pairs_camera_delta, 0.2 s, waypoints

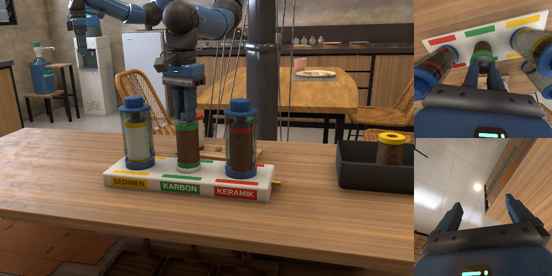R -498 -351 1453, 4 95 32, 39 28 -88, 94. L -52 -57 879, 4 94 33, -79 -17 59, 22. Base. Camera 409, -4 -95 -32

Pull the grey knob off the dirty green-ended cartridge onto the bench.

R: position x=+0 y=-1 z=+1 rotation rx=-0.1 ry=+0.0 rz=+0.0 | L: position x=-1 y=-24 z=-8 rotation rx=-0.3 ry=+0.0 rz=+0.1 grip=-22 | base forward=+0 left=+0 turn_left=+0.0
